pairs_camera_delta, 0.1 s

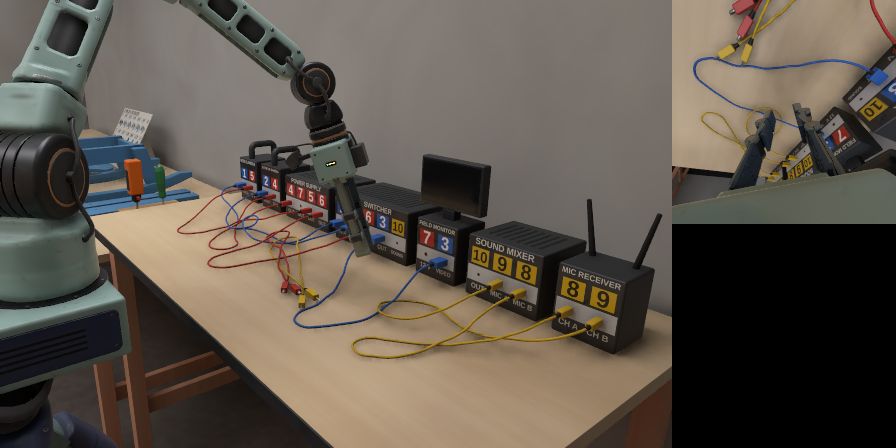R 46 28 954, 30 92 24, 18 -30 94, 34. Base. Camera 415, 0 -95 -30

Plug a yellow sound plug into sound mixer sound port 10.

position x=-53 y=+2 z=-6 rotation rx=-0.6 ry=+20.8 rz=+7.1 | base forward=+0 left=+0 turn_left=+0.0
